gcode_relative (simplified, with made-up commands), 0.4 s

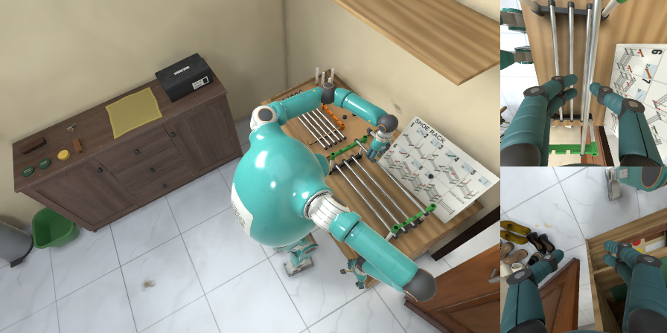R 124 -393 636, -1 2 -100, 34 94 2, 59, tips 0 -39 145, 12 37 146, -12 37 146. L 447 -55 947, 4 0 -100, 100 -1 4, 17, tips 0 18 145, 12 -17 147, -12 -17 147. Base. Camera -267 -527 2115, 14 53 -84, 88 -46 -14

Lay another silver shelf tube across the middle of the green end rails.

T1 G91 G1 X0.0 Y0.0 Z0.0 A0.0 B0.0 C0.0 S59.7
T2 G91 G1 X-15.6 Y91.8 Z-1.3 A0.3 B-3.0 C0.1 S17.7
